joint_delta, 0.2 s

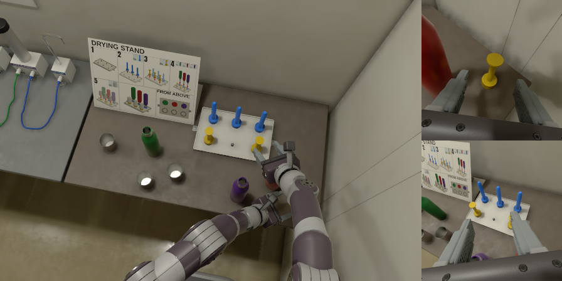R joints 0 18 -2 117 93 23 68, 561 -100 1166, 68 39 -62, 50 -86 0, 56. L joints -40 35 53 69 159 36 9, 474 -216 920, 50 -68 -53, -81 -59 0, 70. Torso joints 747. Base. Camera 154 9 2193, 37 5 -93, 19 -98 2

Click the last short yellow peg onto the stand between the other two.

R500500500500498501502500 L495536486467505491501500 B500500500
